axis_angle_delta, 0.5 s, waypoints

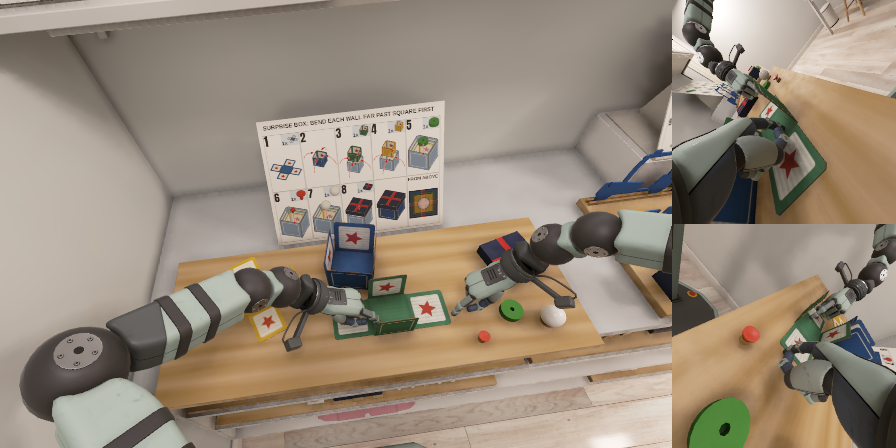R 435 -164 35, 0 -7 -100, 0 100 -7, 0, tips 28 65 80, 24 92 102, 4 34 54, -8 31 50. L 438 101 25, 0 -13 -99, -1 99 -13, 0, tips 28 -66 79, 24 -92 102, 5 -34 54, -9 -31 49. Base. Camera 165 133 715, 61 -4 -79, -12 -99 -5

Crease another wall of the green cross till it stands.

right position: 0.0 -0.1 -0.5; rotation: -0.89 0.44 0.09 0.4; index: 0.0 -0.1 0.0; ring: 0.0 0.0 0.0
left position: 0.0 -0.1 -0.8; rotation: 0.26 0.45 0.86 0.3; thumb: 0.0 0.0 0.0; index: 0.0 0.0 0.0; middle: 0.0 0.1 0.0; ring: 0.0 -0.1 0.0
base: 0.0 0.0 0.0
